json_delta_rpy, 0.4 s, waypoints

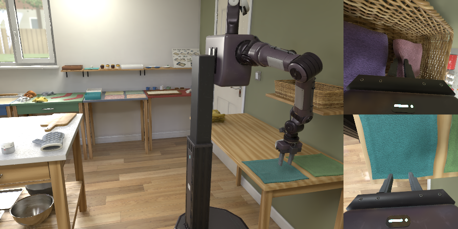R 236 -334 91, 0 15 -99, 100 -2 0, 42. L 570 -87 382, 25 -58 -77, -1 -80 60, 16. Base. Camera -589 -1359 676, 21 94 -27, 98 -22 0

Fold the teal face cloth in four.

{"right": {"position": {"x": 0.0, "y": 0.1, "z": 0.0}}, "left": {"position": {"x": -0.7, "y": 3.0, "z": 2.3}, "rotation": {"roll": -0.1, "pitch": -0.1, "yaw": 0.0}, "grip": 0.25}, "base": {"forward": 0.0, "left": 0.1, "turn_left": 0.0}}
